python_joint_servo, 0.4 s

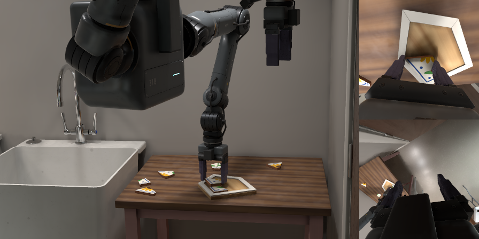R joints 149 7 -115 102 -59 53 -172, 392 9 1329, 0 0 -100, 0 -100 0, 94. L joints -26 101 -71 126 7 -26 -3, 28 455 842, 0 0 -100, 100 -6 0, 70. Torso joints 679. Base. Camera 771 -1309 1496, -43 87 -22, 90 43 -4
right.servo_j([2.598, 0.116, -2.006, 1.784, -1.031, 0.933, -3.011])
right.gripper.move(0.094)
left.servo_j([-0.449, 1.755, -1.231, 2.196, 0.130, -0.453, -0.052])
left.gripper.move(0.070)
torso.move(0.679)
base.move(0.000, 0.000, 0.000)

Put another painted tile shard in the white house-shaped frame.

left.servo_j([-0.450, 1.716, -1.227, 2.177, 0.126, -0.471, -0.065])
left.gripper.move(0.062)
